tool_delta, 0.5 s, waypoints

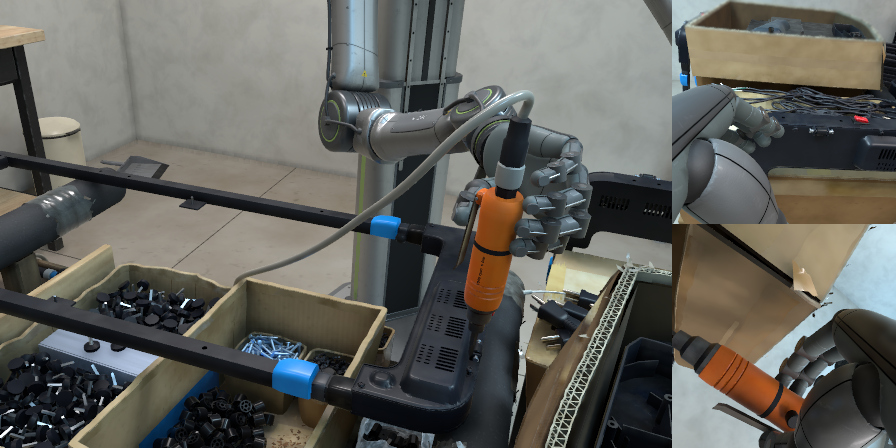R 151 236 467, -62 -2 -79, 78 4 -62, 38, tips 16 27 148, 25 83 149, 6 83 149, -15 83 145, -33 80 130. L 686 288 748, -65 76 -1, 10 10 99, 114, tips 18 13 147, 25 -124 148, 5 -124 149, -15 -125 145, -33 -123 122. Camera 596, 2 46 89, 100 -4 0

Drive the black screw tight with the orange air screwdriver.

R506505506501501500485t499524494i500487497m500492497r500495499l500500500
